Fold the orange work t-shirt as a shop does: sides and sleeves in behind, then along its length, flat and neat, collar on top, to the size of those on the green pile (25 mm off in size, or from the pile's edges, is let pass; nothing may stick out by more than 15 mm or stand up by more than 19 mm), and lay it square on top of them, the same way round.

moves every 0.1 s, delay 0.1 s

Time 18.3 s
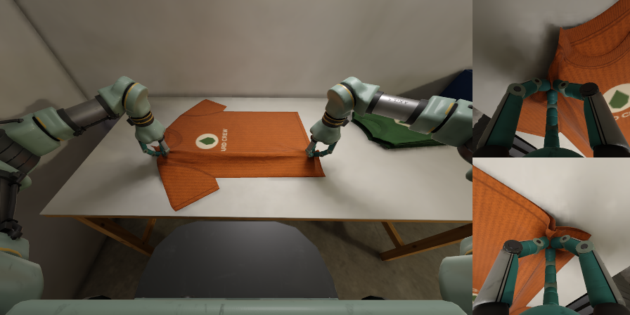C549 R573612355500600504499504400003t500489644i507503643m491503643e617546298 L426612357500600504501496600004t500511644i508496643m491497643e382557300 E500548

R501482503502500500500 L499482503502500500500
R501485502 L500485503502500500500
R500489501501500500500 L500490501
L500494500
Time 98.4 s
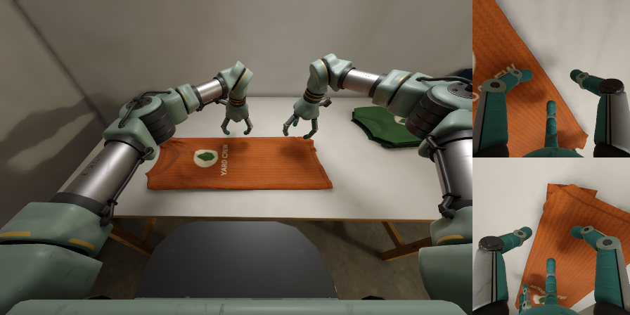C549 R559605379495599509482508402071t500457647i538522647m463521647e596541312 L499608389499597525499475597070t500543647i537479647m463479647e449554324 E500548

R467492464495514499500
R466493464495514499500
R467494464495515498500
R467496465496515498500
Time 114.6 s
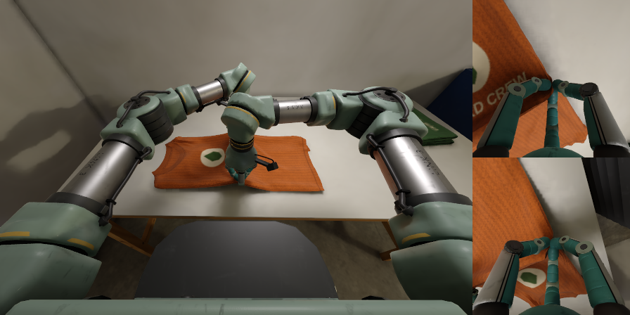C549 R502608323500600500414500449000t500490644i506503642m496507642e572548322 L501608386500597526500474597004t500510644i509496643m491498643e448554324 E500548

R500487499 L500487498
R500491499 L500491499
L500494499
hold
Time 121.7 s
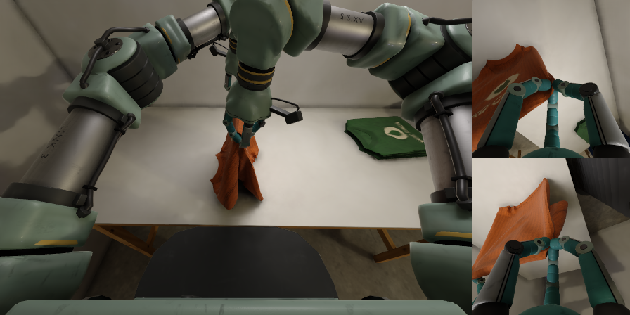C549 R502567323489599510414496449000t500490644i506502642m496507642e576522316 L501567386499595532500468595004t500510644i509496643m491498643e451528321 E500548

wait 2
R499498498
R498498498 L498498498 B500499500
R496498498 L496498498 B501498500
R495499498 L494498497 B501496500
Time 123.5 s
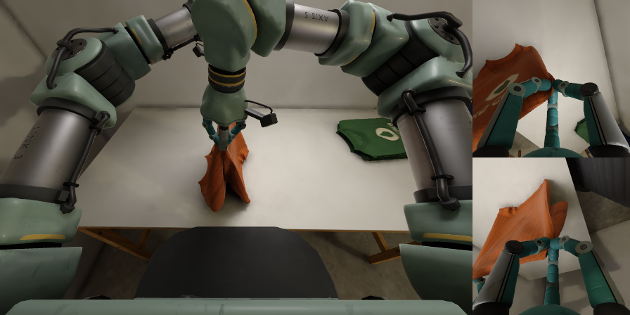C549 R490567321490599510414496449000t500490644i506502642m496507642e564521317 L489567383499595532500468595004t500510644i509496643m491498643e437528321 E500548

R480499495 L479498494 B503484499
R479499495 L479499494 B503483499
R478498494 L478499494 B503483500
R478498493 L479498493 B504483500
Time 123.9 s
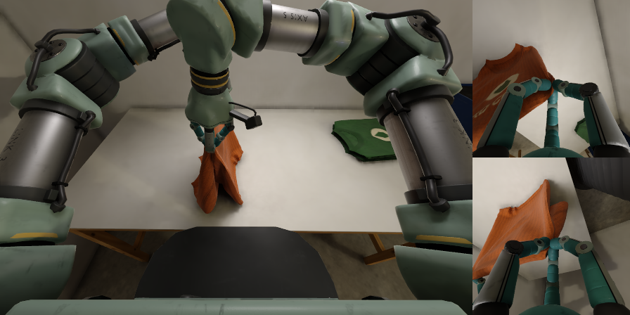C549 R483567320490599510414496448000t500490644i506502642m496507642e558521318 L482567382499595532500468595004t500510644i509496643m491498643e430528320 E500548

R478498494 L478498494 B504483500
R478499495 L477498495 B504483500
R479499495 L479499495 B503483500
R479499494 L479499494 B503483499
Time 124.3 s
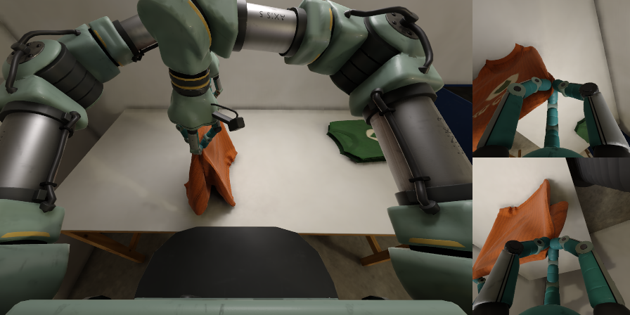C549 R476567318490599510414496449000t500490644i506502642m496507642e550520318 L475567381499595532499468595004t500510644i509496643m491498643e422529318 E500548

R480498493 L480498493 B503484499
R481498494 L481498494 B503485500
R481499495 L481498495 B503485500
R482499495 L481499495 B503485500
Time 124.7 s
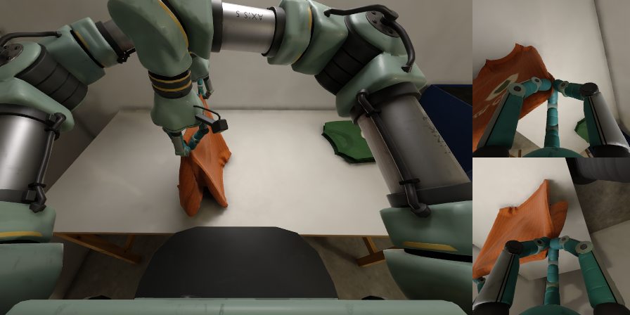C549 R469567317490599510414496448000t500490644i506502642m496507642e543520318 L468567379499595532500468595004t500510644i509496643m491498643e416529317 E500548

R484499495 L483498495 B503486500
R485498495 L485498495 B503488500
R486498495 L486498495 B503489499
R486499495 L486498495 B502490499
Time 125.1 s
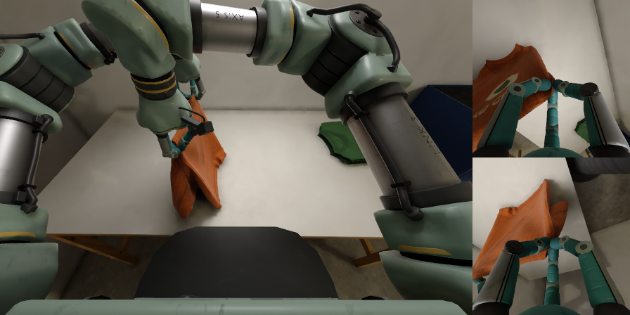C549 R463567316489599510414496448000t500490644i506502642m496507642e538519317 L462567378499595532500468595004t500510644i509496643m491498643e411529315 E500548

R488499496 L488499496 B502490500
R490499496 L490498496 B502492500
R493498497 L492498497 B501493500
R494498498 L494498498 B501494500
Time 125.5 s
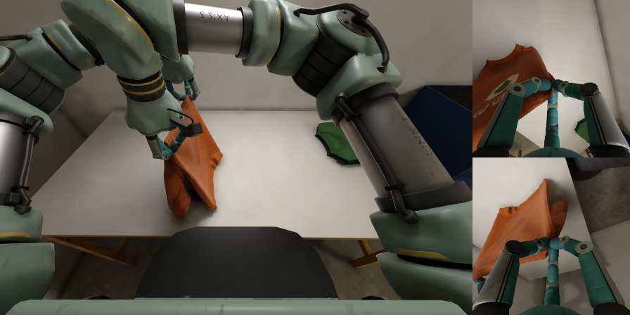C549 R459567315489599510414496449000t500490644i506502642m496507642e534519316 L458567377499595532500468595004t500510644i509496643m491498643e407529313 E500548

R495498497 L495498497 B501495500
R497498497 L497498497
B500499500
R499499498
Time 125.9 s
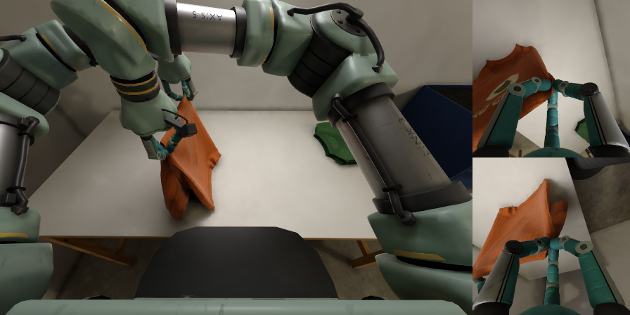C549 R457567314489599510414496449000t500490644i506502642m496507642e532519315 L456567377499595532500468595004t500510644i509496643m491498643e406529313 E500548

hold
hold
hold
hold
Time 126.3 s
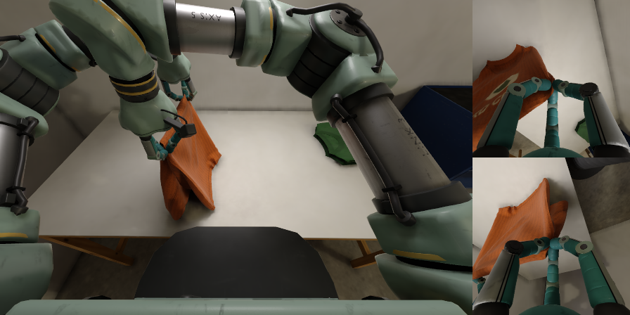C549 R457567314489599510414496449000t500490644i506502642m496507642e532519315 L456567377499595532500468595004t500510644i509496643m491498643e406529313 E500548

hold
hold
hold
hold
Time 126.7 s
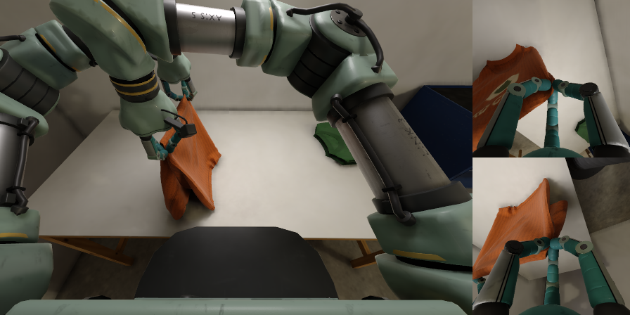C549 R457567314489599510414496449000t500490644i506502642m496507642e532519315 L456567377499595532500468595004t500510644i509496643m491498643e406529313 E500548

hold
hold
hold
hold
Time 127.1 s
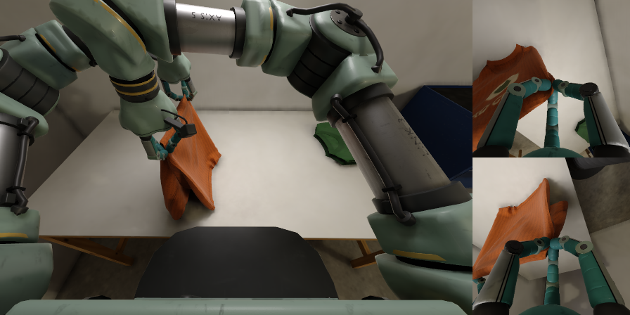C549 R457567314489599510414496449000t500490644i506502642m496507642e532519315 L456567377499595532500468595004t500510644i509496643m491498643e406529313 E500548

hold
hold
hold
hold
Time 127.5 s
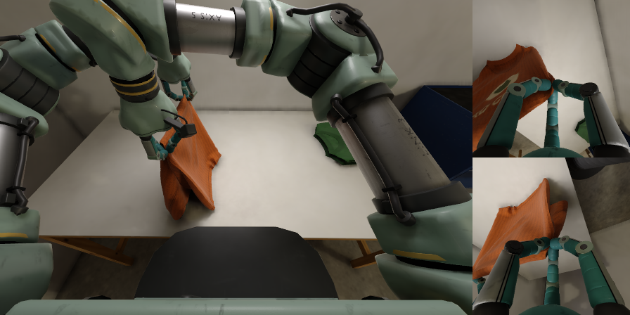C549 R457567314489599510414496449000t500490644i506502642m496507642e532519315 L456567377499595532500468595004t500510644i509496643m491498643e406529313 E500548

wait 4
R504496499501500501500 L504496498
R508494499501499502500 L507494498501499500500
R512491499501499503500 L511492498
R514491499501499503500 L514491499502499500500
R515491498501500503500 L515491499
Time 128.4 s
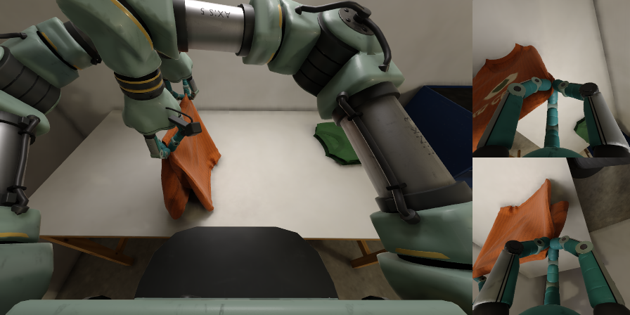C549 R459565314487599511415495448000t500490644i506502642m496507642e535519316 L458566377499595532499468595004t500510644i509496643m491498643e407529313 E500548

R516492498501500503500 L516491499
R517493498501500504500 L516493498501500500500
R518495499 L518494498
R519497499500499504500 L519496498
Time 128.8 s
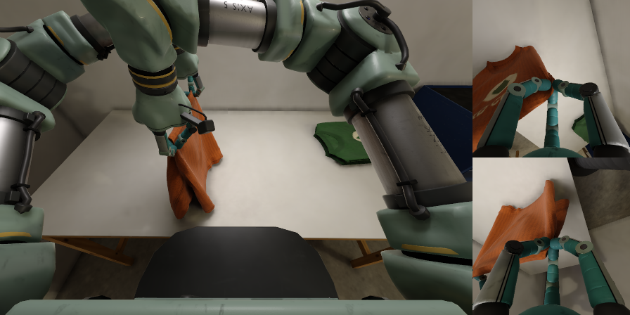C549 R464563314484598512415492448000t500490644i506502642m496507642e540519317 L463563377499594534499466594004t500510644i509496643m491498643e410527314 E500548

R521498499500499503500 L520498499501500500500
R522499498500499503500 L521500499
R523500498501500503500 L523501499
R523501498501500503500 L523501498
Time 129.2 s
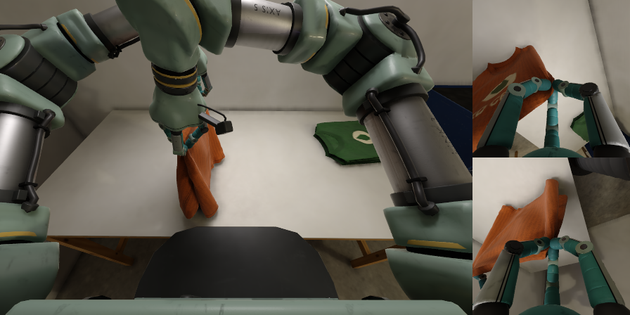C549 R470563314480597512416489447000t500490644i506502642m496507642e548520318 L469563377499594534499465594004t500510644i509496643m491498643e414526315 E500548

R523502499501500503500 L523501498501500500500
R523502499501500503500 L523502498
R523503499500500503500 L523502499
R522503499500499503500 L522503499
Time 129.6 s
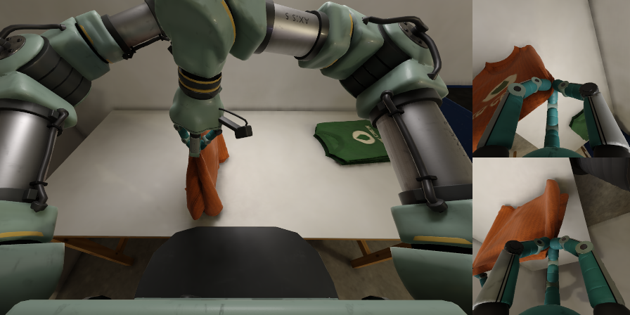C549 R477564314477596513416487447000t500490644i506502642m496507642e556523319 L476564377499594535498465594004t500510644i509496643m491498643e420526317 E500548

R521504499500499503500 L521503499501500500500
R520504498 L519504498
R519505498500500502500 L519505498
R518506498500500502500 L517506498501500500500
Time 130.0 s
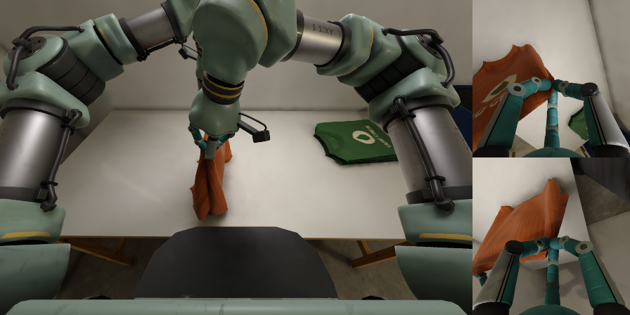C549 R484566314474596513417484446000t500490644i506502642m496507642e565526319 L483566377499593536499464593004t500510644i509496643m491498643e425527319 E500548

R517508498500500502500 L517508498
R516509499500500502500 L515509499
R515510499500500502500 L514509499501500500500
R513510499500499502500 L513509499
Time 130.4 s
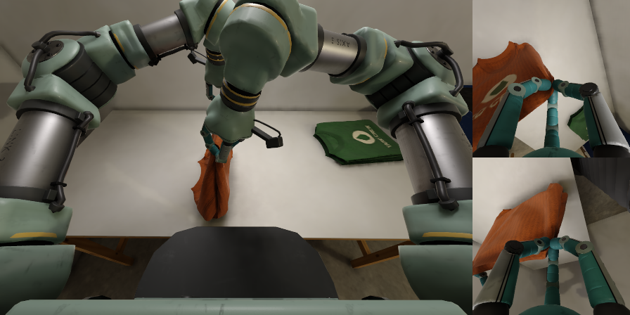C549 R489569314471595513418482446000t500490644i506502642m496507642e571529319 L488569377499593536498464593004t500510644i509496643m491498643e429529320 E500548

R512510499 L512509498
R510508499500500501500 L511509498
R509507498500500501500 L509508498
R506505498
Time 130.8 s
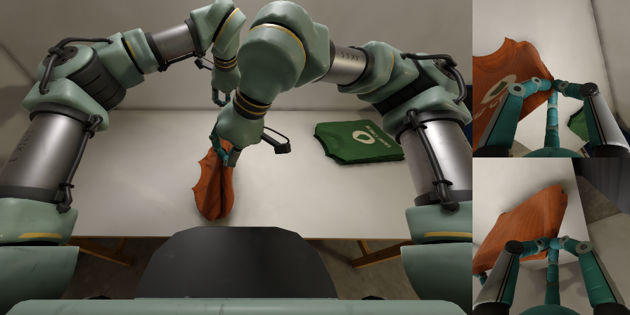C549 R493572314470594513418481446000t500490644i506502642m496507642e576533319 L492572377499593537499463593004t500510644i509496643m491498643e432531321 E500548

hold
hold
L500499499
hold
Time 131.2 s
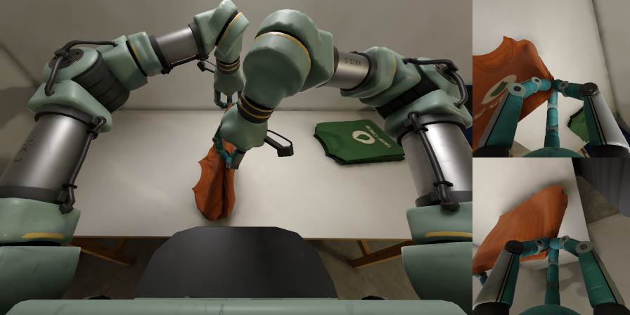C549 R494573314469594513418480446000t500490644i506502642m496507642e578535319 L493573377499593537499463593004t500510644i509496643m491498643e433532321 E500548

hold
hold
hold
hold
hold
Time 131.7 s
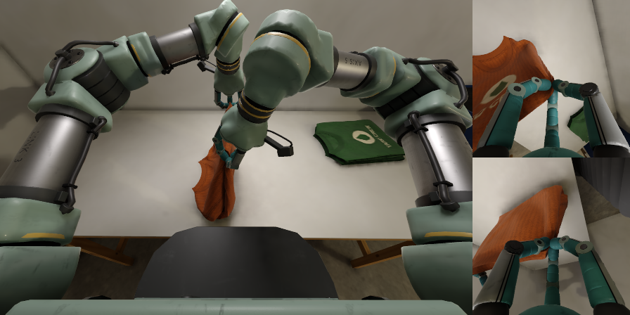C549 R494573314469594513418480446000t500490644i506502642m496507642e578535319 L493573377499593537499463593004t500510644i509496643m491498643e433532321 E500548

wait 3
R500499499
R503503499 L503502498
R507507499500500501500 L506506498501500500500
R510511499 L510511498
R512512499 L512513499
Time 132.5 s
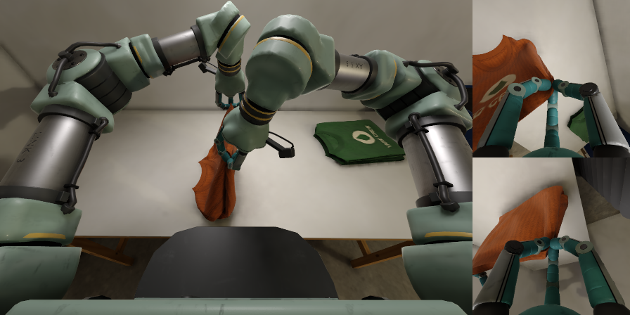C549 R495575314469594513418480446000t500490644i506502642m496507642e580536319 L494575377499593537498463593004t500510644i509496643m491498643e434532322 E500548

R513514499 L513514499
R514515498 L514515499
R514517498 L514516498
R515517498 L515517498501500500500
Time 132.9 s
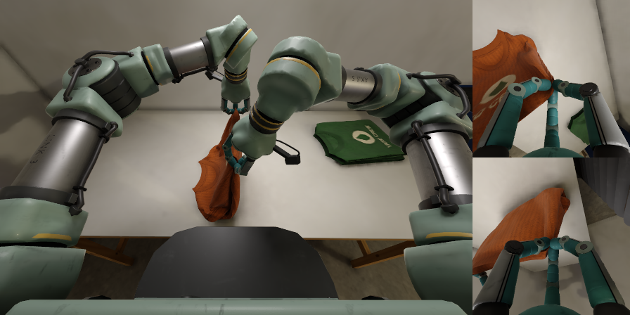C549 R500580314468594512419480446000t500490644i506502642m496507642e584540318 L499580377499593538499462593004t500510644i509496643m491498643e437535323 E500548

R516519499499500501500 L516519498
R516519499 L516520499e515520503
R517520499 L517520499
R517521498 L517521499501500499500
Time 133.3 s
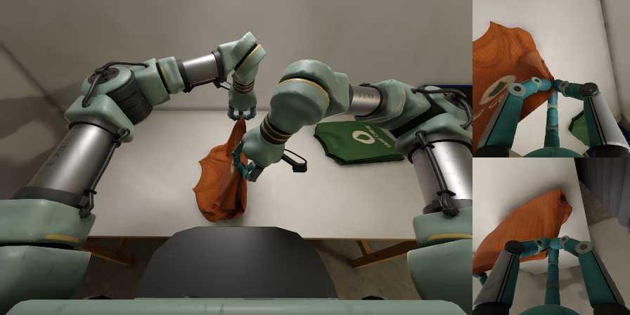C549 R505586314467594512419478446000t500490644i506502642m496507642e591546316 L504586377499592538499462592004t500510644i509496643m491498643e441539324 E500548

R518522499 L517521499
R518522499499500500500 L518522498
R518523499 L518522498e520510501
R519523499499500501500 L518523498501500500500e519510500
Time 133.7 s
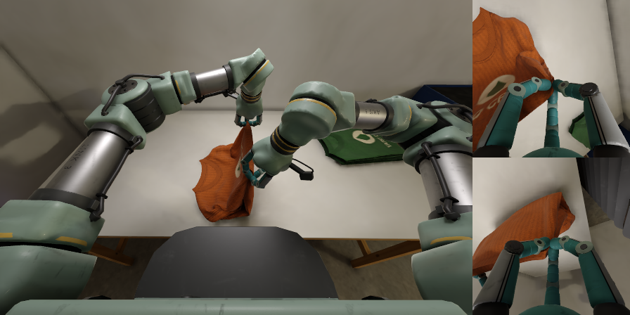C549 R511594314467594511419478446000t500490644i506502642m496507642e597551312 L510594377499592539498461592004t500510644i509496643m491498643e446545324 E500548

R519523498 L518523499
R519524498499500501500 L518523498
R518523499 L518523499
R518524499499500500500 L518523499e521514498
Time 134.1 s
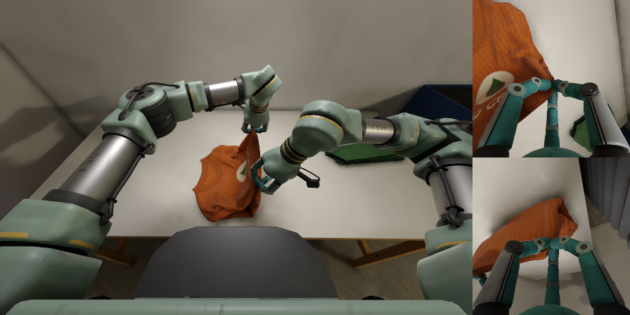C549 R517602314466593510419476446000t500490644i506502642m496507642e605558307 L516602377499592540498460592004t500510644i509496643m491498643e451549324 E500548

R518523499499500500500 L518524499501500500500e521510497
R518523499499500500500 L519523498
R518523499499500500500 L518523498
R518523499499500500500 L518523498
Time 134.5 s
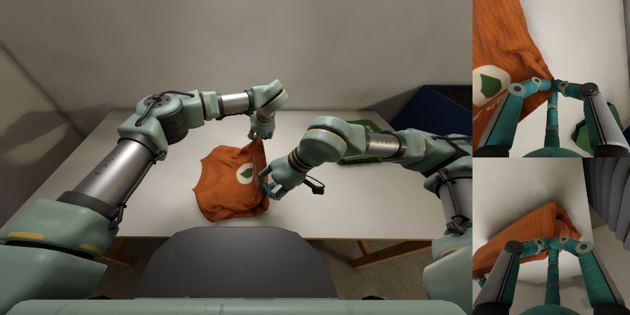C549 R523610314466593509419475446000t500490644i506502642m496507642e611563302 L523610377499592540498460592004t500510644i509496643m491498643e458552323 E500548

R517523499 L517522499
R517522499499500500500 L516522499501500499500
R516521499 L516521499
R516521499 L515521499502500500500
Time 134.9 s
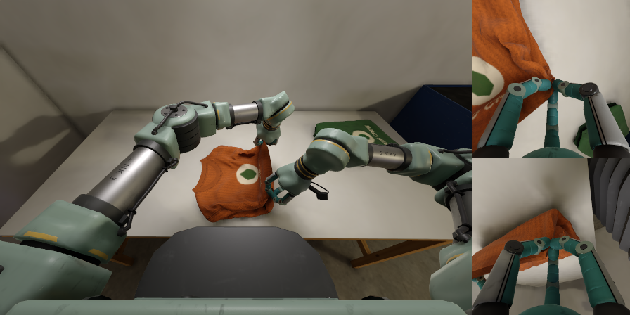C549 R529618314465594508419475447000t500490644i506502642m496507642e617568295 L528618377499592540498460591004t500510644i509496643m491498643e465557322 E500548

R515520499 L515520498
R515519499 L515519498
R514518498499500500500 L514518498e523510491
R514517498 L513516499e521509490
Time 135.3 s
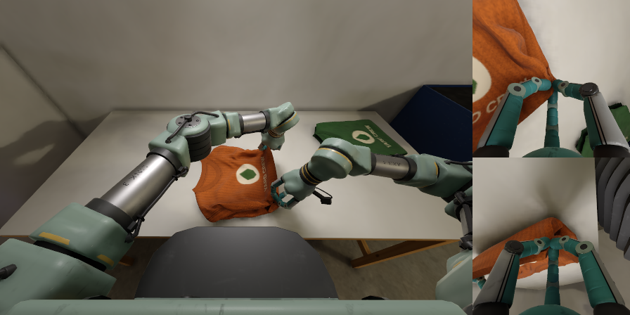C549 R535625314465594507419474447000t500490644i506502642m496507642e621571290 L534625377499591541498459591004t500510644i509496643m491498643e471563320 E500548

R512516499 L512515499e521508490
R512515499 L511515498
R510514499 L510513498501500500500
R509512499 L508512498
